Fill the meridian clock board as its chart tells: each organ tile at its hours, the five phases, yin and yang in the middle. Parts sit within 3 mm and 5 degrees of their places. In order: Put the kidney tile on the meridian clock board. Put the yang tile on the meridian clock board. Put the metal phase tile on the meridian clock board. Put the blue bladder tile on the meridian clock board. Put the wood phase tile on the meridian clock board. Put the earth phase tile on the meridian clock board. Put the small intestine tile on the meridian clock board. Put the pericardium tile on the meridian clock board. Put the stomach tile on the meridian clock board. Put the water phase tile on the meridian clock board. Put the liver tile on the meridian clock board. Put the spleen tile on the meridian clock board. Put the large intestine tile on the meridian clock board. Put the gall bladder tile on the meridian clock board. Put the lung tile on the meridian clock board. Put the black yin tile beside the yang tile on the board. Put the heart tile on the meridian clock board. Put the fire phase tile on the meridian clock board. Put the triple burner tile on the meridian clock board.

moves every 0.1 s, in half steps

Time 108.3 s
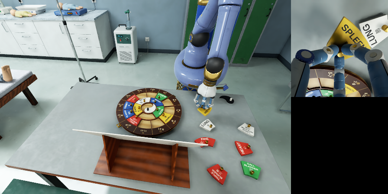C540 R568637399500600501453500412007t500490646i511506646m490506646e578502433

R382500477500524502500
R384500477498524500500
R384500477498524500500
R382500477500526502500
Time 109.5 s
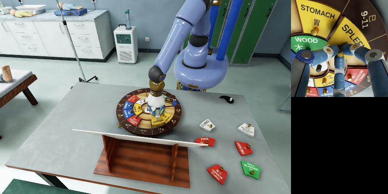C540 R506641387499600501419500441007t500490646i511506646m490506646e549517420

R500516500500500500500
R502504500
hold
hold
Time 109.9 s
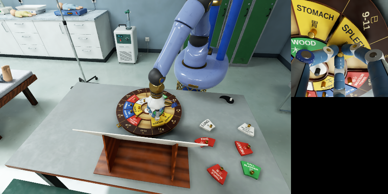C540 R506643387499600501419500441007t500490646i511506646m490506646e548518419

R500504502498496500500
R498510502496494499500
R498512502
R500512500498498500500
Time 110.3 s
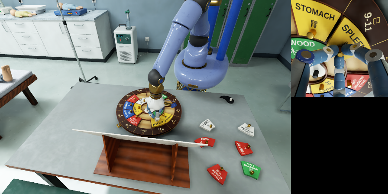C540 R506645388500600499421499439007t500490646i511506646m490506646e546519420

R502512500
R500510500i490493494m511495494
R498506500
hold
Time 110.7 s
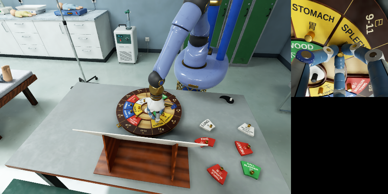C540 R506647388499600499421499438007t500490646i511506646m490506646e545520419

hold
R500500500t500506497i492495496m508496496
R500502500t500502499i497498499m503499499
Rt500499500i501500500m499500500
Rt500499500i501501500m499501500
R500498500t500498500i502501500m498501500
R500492500t500498500
R500482500t500494500i505503500m495503500
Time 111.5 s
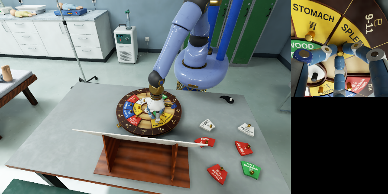C540 R506646388500600499421499438013t500487646i513507647m487507646e545520419

R502474500t500490500i507504500m493504500
R516474499502504500500
R534478498502508500500
R562484492500516500500
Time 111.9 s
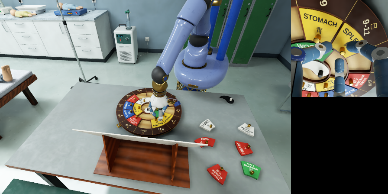C540 R511641387499600499419499442029t500477646i520511647m481511646e550516421

R588488490500522500500
R608494490502526500500
R618498488502530500500
R622500487500532500500
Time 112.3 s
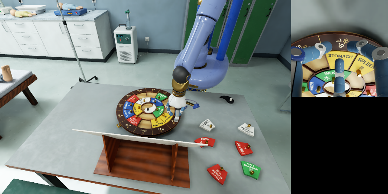C540 R535640385499600499408499460029t500477646i520511647m481511646e564512421

R620498488500530500500
R620498490502530498500
R622500487502530498500
R620500488500530500500
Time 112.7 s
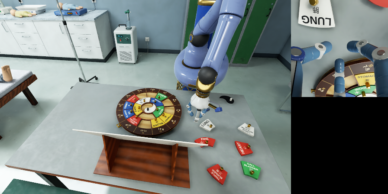C540 R561640382499600500402499482029t500477646i520511647m481511646e582510422

R622500487500530500500
R622500487500530500500
R622500487500532500500
R620500488500532498500e583516521
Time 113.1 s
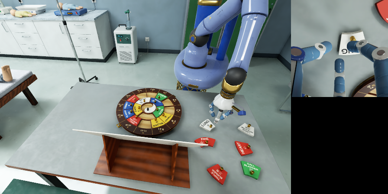C540 R588640380499600500400499505029t500477646i520511647m481511646e600512426

R620500488500530498500e580522524
R622504487500530500500
R620510488500530500500
R612514487500528498500
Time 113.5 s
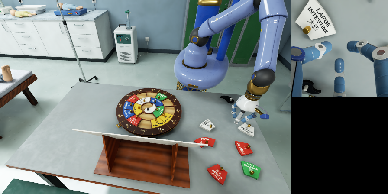C540 R614641377499600500404499527029t500477646i520511647m481511646e617518431

R597518488500526498500
R572516493500518498500
R546512495500512498500
R522506498
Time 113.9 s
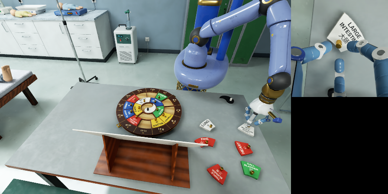C540 R627644376500600500408500538029t500477646i520511647m481511646e626524433

hold
hold
hold
hold
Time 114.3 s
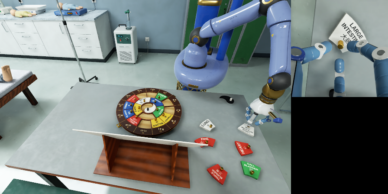C540 R628644376500600500408500539029t500477646i520511647m481511646e627524433

R498512498t500502500i497499500m502499500
R497524496t500504500i496498500m504498500
R497524496t500504500i496498500
R498518498t500504500i496497500m504498500
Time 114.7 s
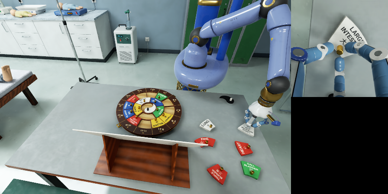C540 R628649375500600500408500539022t500481646i516509647m484509646e627527431

R498510500t500504500i496497500m504498500
Rt500504500i495497500m504498500
Rt500504500i495498500m504497500
Rt500504500i495498500m504497500
